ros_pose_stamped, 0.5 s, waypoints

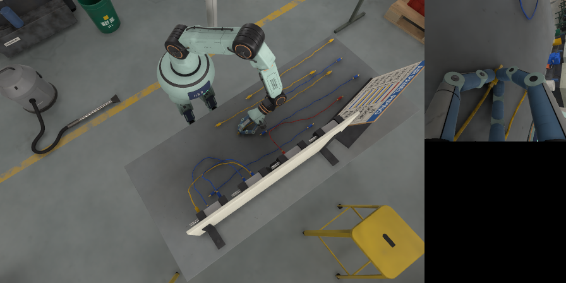R 428 50 863, 2 -82 -57, -86 -30 42, 7, tips 0 -9 143, 9 5 143, -10 12 145. Base. Camera 844 -285 2083, -35 13 -93, 54 84 -8
pose: {position: {x: 0.4277, y: 0.0497, z: 0.8631}, orientation: {x: 0.772, y: -0.434, z: 0.235, w: 0.401}}
gripper: {position: 0.0069}
thumb: {thumb_x: 0.0000, thumb_y: -0.0088, thumb_z: 0.1426}
index: {index_x: 0.0087, index_y: 0.0048, index_z: 0.1432}
middle: {middle_x: -0.0096, middle_y: 0.0123, middle_z: 0.1451}
base: {forward: 0.0000, left: 0.0000, turn_left: 0.000}

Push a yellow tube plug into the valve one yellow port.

pose: {position: {x: 0.4261, y: 0.0492, z: 0.8699}, orientation: {x: 0.773, y: -0.433, z: 0.232, w: 0.401}}
gripper: {position: 0.0000}
thumb: {thumb_x: 0.0000, thumb_y: -0.0079, thumb_z: 0.1430}
index: {index_x: 0.0058, index_y: 0.0033, index_z: 0.1419}
middle: {middle_x: -0.0036, middle_y: 0.0017, middle_z: 0.1403}
base: {forward: 0.0001, left: -0.0001, turn_left: 0.000}
